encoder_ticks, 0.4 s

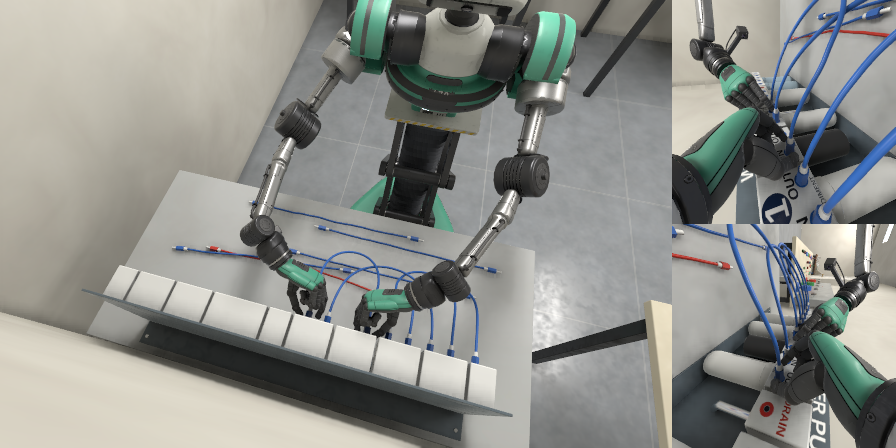R joints 63 27 -36 52 94 -63 -123, 709 -184 206, 75 19 -63, -25 97 0, 14, tips 18 27 124, 15 68 125, 7 44 68, -10 41 60, -22 40 54. L joints 70 3 -45 44 77 -50 -105, 715 -46 208, 73 -18 -66, 23 97 0, 12, tips 22 -29 123, 15 -68 125, 7 -44 67, -10 -40 60, -21 -40 55. Torso joints 302. Base. Camera 871 -55 1022, -43 -14 -89, -26 96 -2
2766,2361,1643,2640,3114,1329,645,14,18,27,124,15,68,125,7,44,68,-10,41,60,-22,40,54,2840,2085,1541,2547,2927,1478,858,12,22,-29,123,15,-68,125,7,-44,67,-10,-40,60,-21,-40,55,302,0,0,2048

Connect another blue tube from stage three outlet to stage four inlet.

2723,2440,1631,2808,3107,1373,760,15,16,26,124,15,67,125,6,44,73,-10,41,63,-21,40,59,2805,2160,1509,2738,2850,1486,1021,19,12,-23,125,15,-67,126,6,-45,72,-10,-40,63,-21,-39,59,301,0,0,2048
